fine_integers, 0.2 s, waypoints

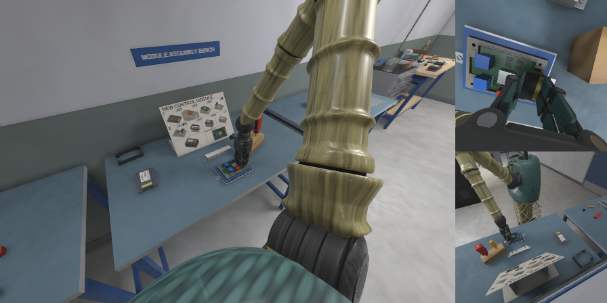R 500 -527 905, 0 0 -100, -18 -98 0, 31. Base. Head -43 42. Camera 111 -58 1514, 54 -51 -67, -68 -73 0
49973,-52679,90500,31263,-2795,60,3101,0,0,0,-7514,7343

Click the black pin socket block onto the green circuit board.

49983,-52727,89958,31320,-2801,150,2295,4,3,-4,-7485,7336
